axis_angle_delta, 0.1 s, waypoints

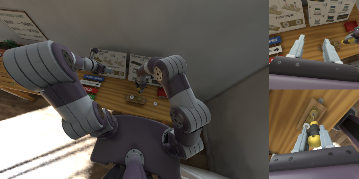R 406 47 224, 0 -1 -100, -73 -68 0, 31. L 418 298 408, 61 -27 -74, -41 -91 0, 50. Base. Camera 8 15 880, 51 10 -86, 20 -98 0

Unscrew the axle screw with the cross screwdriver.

right position: 0.0 -0.1 -0.2; rotation: 0.00 0.00 1.00 27.5; gripper: 2.1
left position: 0.0 0.0 0.0; rotation: 0.50 0.80 -0.33 0.8
base: 0.0 0.0 0.0
